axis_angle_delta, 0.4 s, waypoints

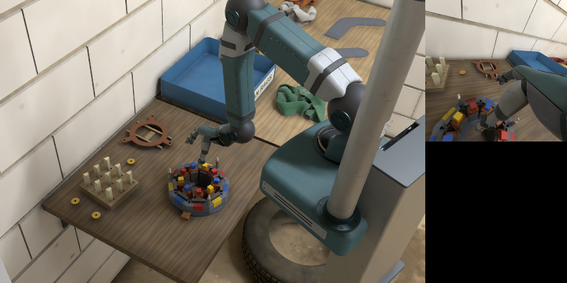R 505 67 130, 19 38 -90, 91 -42 2, 96, tips 16 -12 123, 24 105 125, 7 106 126. Base. Camera -327 785 1214, 53 -50 -68, -66 -75 5

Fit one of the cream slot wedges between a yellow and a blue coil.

position: 0.0 0.0 0.1; rotation: 0.72 0.05 0.69 0.1; thumb: 0.0 0.0 0.0; index: 0.0 0.2 0.0; middle: 0.0 0.0 0.0
base: 3.4 0.1 4.3
